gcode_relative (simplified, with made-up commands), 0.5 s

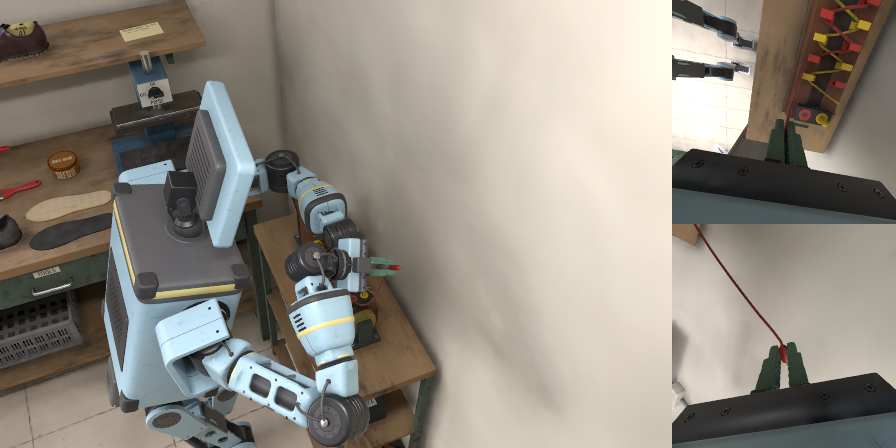R 447 -276 525, 90 -6 -42, 33 72 61, 11. L 415 -75 236, 0 0 -100, 100 -1 0, 2. Base. Camera -12 -1066 1617, 27 64 -73, 92 -38 0

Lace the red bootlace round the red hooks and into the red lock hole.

T1 G91 G1 X0.0 Y6.5 Z-28.5 A1.6 B3.5 C-1.3 S0.0
T2 G91 G1 X98.0 Y28.7 Z-6.1 A-0.6 B-0.1 C0.0 S0.2
